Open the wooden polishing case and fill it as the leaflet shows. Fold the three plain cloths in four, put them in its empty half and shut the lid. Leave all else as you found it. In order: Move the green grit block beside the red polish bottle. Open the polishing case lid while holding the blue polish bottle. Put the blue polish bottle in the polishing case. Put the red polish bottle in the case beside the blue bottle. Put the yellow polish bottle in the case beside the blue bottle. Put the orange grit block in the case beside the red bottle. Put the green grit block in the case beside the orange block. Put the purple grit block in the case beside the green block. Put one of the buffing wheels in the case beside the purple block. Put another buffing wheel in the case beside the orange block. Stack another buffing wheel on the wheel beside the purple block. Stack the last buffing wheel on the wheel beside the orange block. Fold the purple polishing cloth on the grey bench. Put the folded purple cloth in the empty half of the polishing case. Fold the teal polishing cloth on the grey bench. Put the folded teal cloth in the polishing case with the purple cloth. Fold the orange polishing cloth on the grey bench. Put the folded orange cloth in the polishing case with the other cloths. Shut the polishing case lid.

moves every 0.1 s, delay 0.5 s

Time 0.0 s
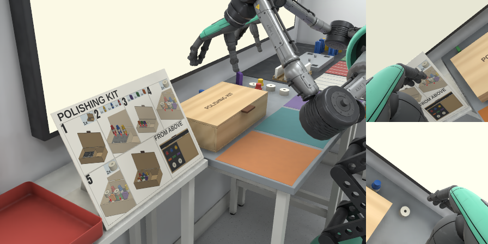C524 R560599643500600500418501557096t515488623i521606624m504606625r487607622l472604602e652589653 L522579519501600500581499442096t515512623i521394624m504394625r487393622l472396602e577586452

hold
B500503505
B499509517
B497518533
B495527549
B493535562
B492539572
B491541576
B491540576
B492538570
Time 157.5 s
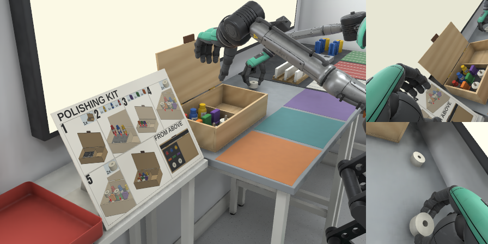C524 R578648685497600500402497483033t515522624i524571625m506569625r490541558l479541552e661576639 L521573493490593535525536410051t515486625i521420625m504420625r488419622l472417610e588566403

R496479450499493500500t501511497
R496479450499492501500t501511498i499494499
R496478451499492500500
R495479450500492500500
R494480450500493500500
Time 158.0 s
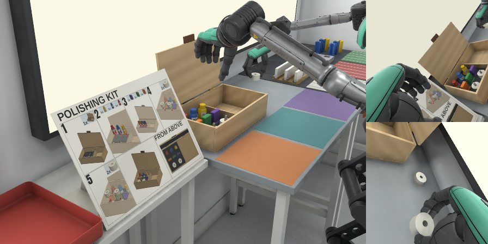C524 R577636671497600500403497476033t515522624i524571625m506569625r490542556l478542551e670566638 L521573493490593535525536410051t515486625i521420625m504420625r488419622l472417610e588566403

R492483450500493501500
R485488450499493500500
R478493449499493500500
R474498449499493500500
R473498449500493501500
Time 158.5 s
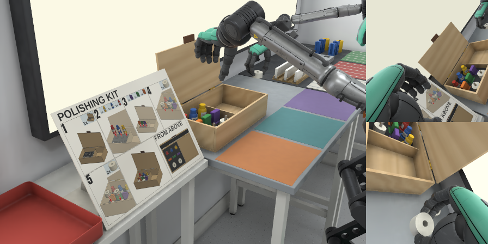C524 R574625643496600500407496463033t515522624i524571625m506569625r490543556l478542551e676559636 L521573493490593535525536410051t515486625i521420625m504420625r488419622l472417610e588566403

R473499449500494501500
R473498449500494501500
R473498449499494500500
R473498449500493500500
R473499449500494501500e458530493
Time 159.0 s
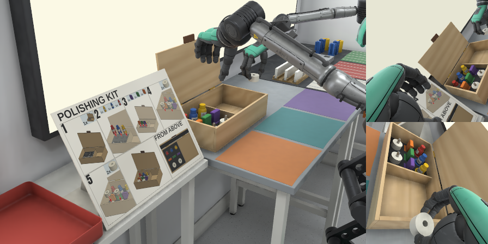C524 R563622618496600499413496452033t515522624i524571625m506569625r490543556l478542551e669565638 L521573493490593535525536410051t515486625i521420625m504420625r488419622l472417610e588566403

R473500451500494501500e458525490
R476503456
R479506462500497500500
R482509467
R483510470
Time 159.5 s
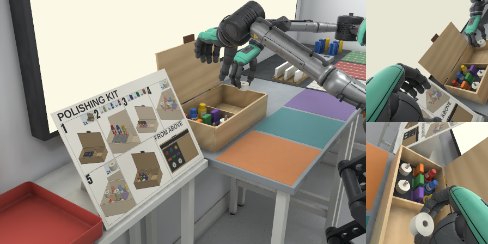C524 R549622593495600498418495443033t515522624i524571625m506569625r490543556l478542551e650582637 L521573493490593535525536410051t515486625i521420625m504420625r488419622l472417610e588566403

R486512475
R488512481
R493513489
R497513495
R499511498
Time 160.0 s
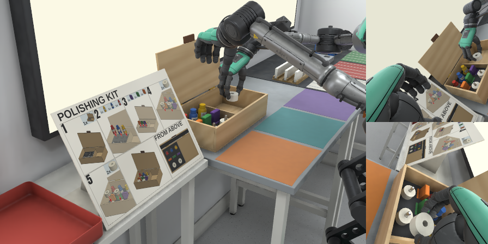C524 R539626575496600498420496440033t515522624i524571625m506569625r490543556l478542551e633591631 L521573493490593535525536410051t515486625i521420625m504420625r488419622l472417610e588566403

R500508499
R500505499
hold
hold
hold
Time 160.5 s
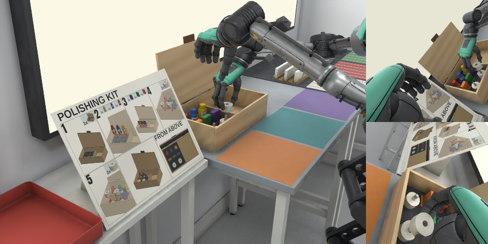C524 R536632571495600498420495440033t515522624i524571625m506569625r490543556l478542551e629595628 L521573493490593535525536410051t515486625i521420625m504420625r488419622l472417610e588566403

R500500501
R500501501
R500502501
R499503501499500499500
R499504501
R500505500
R501505499
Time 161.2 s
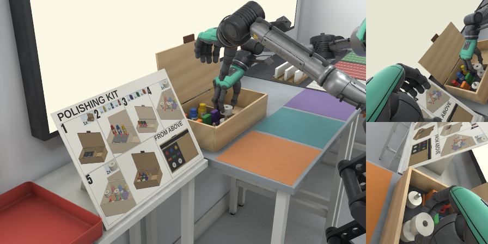C524 R536633571495600498420495440033t515522624i524571625m506569625r490543556l478542551e629596628 L521573493490593535525536410051t515486625i521420625m504420625r488419622l472417610e588566403

R501504500
R500504500
R500504500
R500504500
R500502500
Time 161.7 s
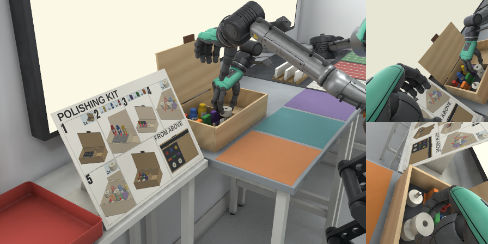C524 R536635571496600497420495440033t515522624i524571625m506569625r490543556l478542551e629596627 L521573493490593535525536410051t515486625i521420625m504420625r488419622l472417610e588566403

R500501500
hold
hold
hold
R500501500
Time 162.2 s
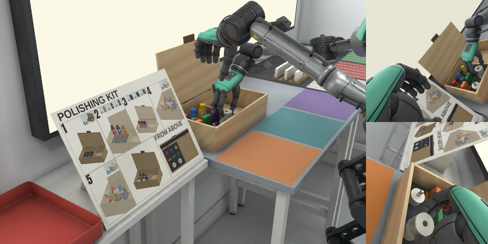C524 R536637571496600497420495440033t515522624i524571625m506569625r490543556l478542551e630597627 L521573493490593535525536410051t515486625i521420625m504420625r488419622l472417610e588566403

R500502500
R500504500
R500505500
R500505500
R500504500
hold
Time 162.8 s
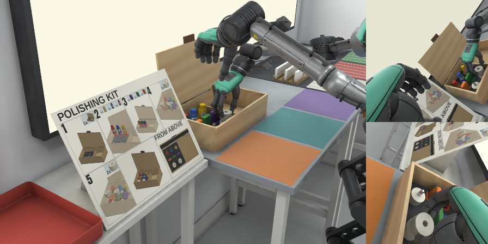C524 R536638571496600497420495440033t515522624i524571625m506569625r490543556l478542551e630597627 L521573493490593535525536410051t515486625i521420625m504420625r488419622l472417610e588566403

hold
hold
Rt500508498i499496499m500496498
Rt500503500i500499500m500499500
Rt500499500i500501500m500501500
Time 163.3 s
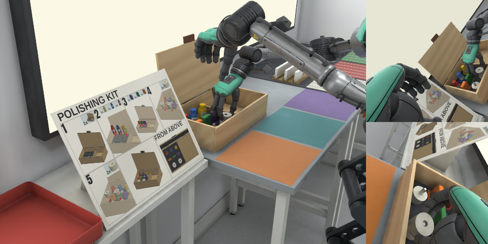C524 R536640571496600497420495440033t515522624i524571625m506569625r490543556l478542551e630598627 L521573493490593535525536410051t515486625i521420625m504420625r488419622l472417610e588566403

Rt500499500m500502500
Rt500498500i500502500m500502500
Rt500498500i500503500m500503500
Rt500496500i500504500m500504500
Rt500497500m500505500r500499502l500499501
Rr501497503l501497503
Rr500498506l500499504
Rr500499504l501498504
Rr500500503l500499506
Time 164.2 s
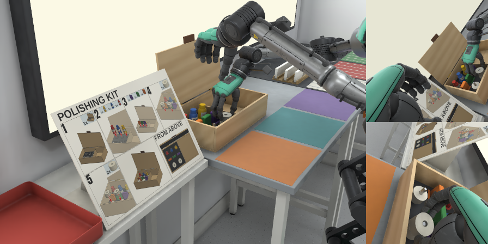C524 R536640571496600497420495440039t515519624i524574625m506573625r490543556l478542551e630598627 L521573493490593535525536410051t515486625i521420625m504420625r488419622l472417610e588566403

Rr500501504
Rt500501500r500500504
hold
Rr500500502
R501498500
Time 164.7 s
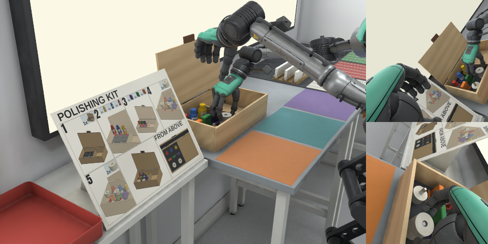C524 R536640571496600497420495440045t515516624i524576625m506577625r490540561l478540555e630598627 L521573493490593535525536410051t515486625i521420625m504420625r488419622l472417610e588566403

R501495500
R500489501
R500484501
R501479502t500499500i500502500m500501500
R502474503
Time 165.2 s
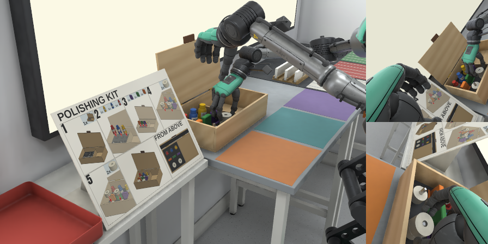C524 R536640571496600497420495440044t515517624i524576625m506577625r490540566l478539559e630598627 L521573493490593535525536410051t515486625i521420625m504420625r488419622l472417610e588566403

R505474511500503500500t500498500i500502500m500502500
R509478524500507501500
R515487538499511501500t500498500i500502500e530481518
R519494548499515501500m500501500
R521498554499517501500t500498500m500501500
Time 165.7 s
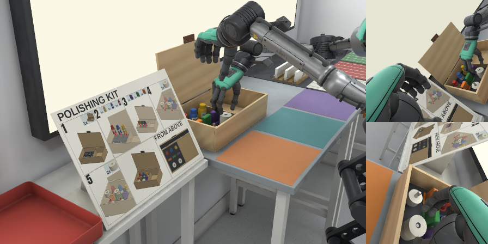C524 R536631572496600497420495440046t515517624i524577625m506577625r490540566l478539559e630595628 L521573493490593535525536410051t515486625i521420625m504420625r488419622l472417610e588566403

R521500556500518501500m500501500
R521500557500518501500t500498500i500501500m500502500
R521500556500518501500
R521499556500518501500i500502500
R521499556500518501500
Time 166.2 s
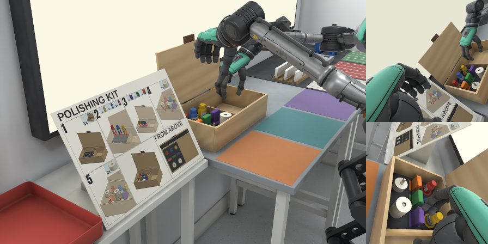C524 R543625590494600497410493457050t515515624i524580625m506579625r490540566l478539559e645586636 L521573493490593535525536410051t515486625i521420625m504420625r488419622l472417610e588566403

R521500556499518501500t500498500m500501500
R520501556500518502500
R512505551500519502500
R500511544500519502500
R488518537500519501500
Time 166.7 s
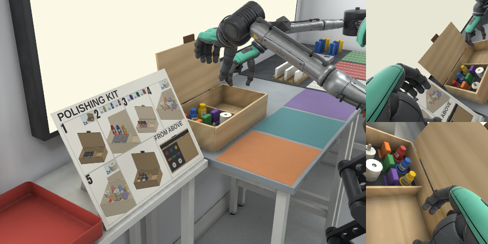C524 R554625619491600500401491487053t515513624i524581625m506581625r490540566l478539559e664571639 L521573493490593535525536410051t515486625i521420625m504420625r488419622l472417610e588566403

R480524534501519501500
R476525530501518502500
R475525527501517502500
R476522522501513501500
R478519517501507501500
